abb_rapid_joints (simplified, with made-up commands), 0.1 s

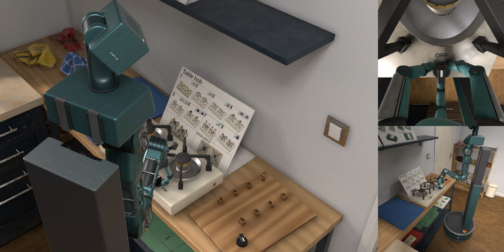R joints -14 -8 125 16 -80 157, 364 102 83, 1 0 -100, -77 -64 -1, 33, tips 0 -24 152, 22 13 152, -22 13 151. Torso joints 793. Base. Camera -655 -604 1343, 68 38 -63, 49 -87 0
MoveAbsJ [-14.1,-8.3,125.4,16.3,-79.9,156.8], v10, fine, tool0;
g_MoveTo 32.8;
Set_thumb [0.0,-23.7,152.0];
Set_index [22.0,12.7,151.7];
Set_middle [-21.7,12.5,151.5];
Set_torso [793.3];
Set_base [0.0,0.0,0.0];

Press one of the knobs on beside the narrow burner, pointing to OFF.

MoveAbsJ [-14.1,-8.5,123.3,16.4,-77.9,156.1], v100, fine, tool0;
g_MoveTo 18.1;
Set_thumb [0.0,-14.8,148.7];
Set_index [8.0,5.7,145.8];
Set_middle [-7.6,6.5,145.6];
